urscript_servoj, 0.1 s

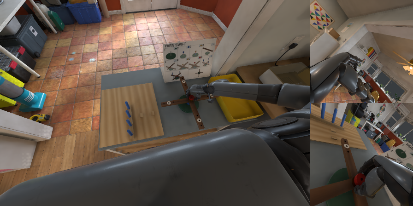R joints 17 82 -58 104 92 -16 -31, 456 -362 99, 1 0 -100, 74 67 1, 30, tips 16 19 123, 25 66 125, 6 65 124, -13 41 57. L joints -14 61 69 133 -138 64 -71, 438 461 772, 99 -13 1, -13 -96 -24, 96, tips 17 13 122, 29 -106 123, 6 -107 125, -18 -107 121. Torso joints 841. Base. Head -13 62. Camera 114 -15 777, 46 -11 -88, -23 -97 0
servoj([0.2909, 1.4302, -1.0151, 1.8197, 1.6123, -0.2847, -0.5460]) # right
rq_move(175) # right
set_thumb([0.016, 0.019, 0.123]) # right
set_index([0.025, 0.066, 0.125]) # right
set_middle([0.006, 0.065, 0.124]) # right
set_ring([-0.013, 0.041, 0.057]) # right
servoj([-0.2487, 1.0624, 1.2015, 2.3282, -2.4089, 1.1190, -1.2358]) # left
rq_move(0) # left
set_thumb([0.017, 0.013, 0.122]) # left
set_index([0.029, -0.106, 0.123]) # left
set_middle([0.006, -0.107, 0.125]) # left
set_ring([-0.018, -0.107, 0.121]) # left
set_torso([0.841])
set_base([0.000, 0.000, 0.0000])
set_head([-0.2342, 1.0746])

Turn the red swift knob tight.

servoj([0.1442, 1.4034, -0.9339, 1.8545, 1.1081, -0.2329, 0.0041]) # right
rq_move(215) # right
set_thumb([0.018, 0.030, 0.121]) # right
set_index([0.024, 0.058, 0.123]) # right
set_middle([0.006, 0.060, 0.122]) # right
set_ring([-0.013, 0.042, 0.056]) # right
servoj([-0.2494, 1.0606, 1.2055, 2.3306, -2.4061, 1.1204, -1.2376]) # left
set_base([0.000, 0.000, 0.0002])
